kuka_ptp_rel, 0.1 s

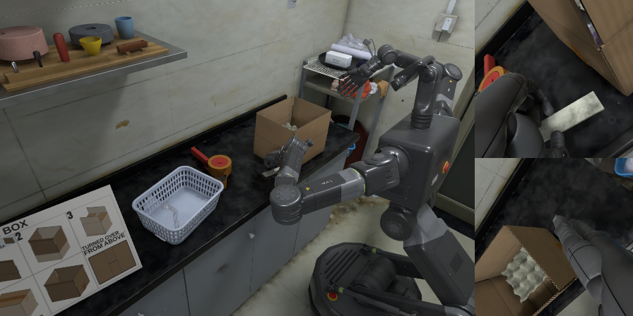R joints 148 72 -111 118 108 -65 130, 473 -213 341, 29 87 -39, 50 -49 -72, 30, tips 55 104 74, 27 144 97, 4 154 102, -18 145 97, -40 123 85. L joints 76 65 -73 128 49 -71 57, 467 229 65, 1 1 -100, -99 15 -1, 11, tips 17 -28 107, 18 -64 108, 6 -44 65, -10 -41 58, -22 -41 53. Torso joints 183. Base. Camera -183 1104 934, 57 -56 -60, -69 -72 2

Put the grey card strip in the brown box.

R: GRIP(29.8)
L: PTP_REL {A1 2.10, A2 -0.43, A3 1.95, A4 -0.30, A5 3.28, A6 -2.38, A7 -1.26}
L: GRIP(0.0)
